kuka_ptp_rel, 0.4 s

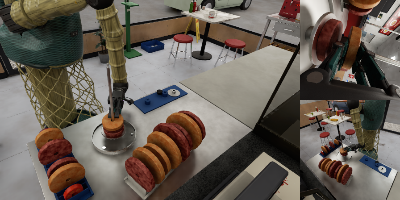R joints 112 -2 13 114 -107 -94 88, 667 -305 109, 40 -91 -14, 6 -12 99, 20. Torso joints 685. Camera 1090 -872 744, -31 73 -60, 90 42 5

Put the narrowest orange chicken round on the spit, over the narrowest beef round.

PTP_REL {A1 -0.57, A2 0.08, A3 -0.05, A4 -0.43, A5 -0.14, A6 0.05, A7 0.09}
GRIP(13.0)
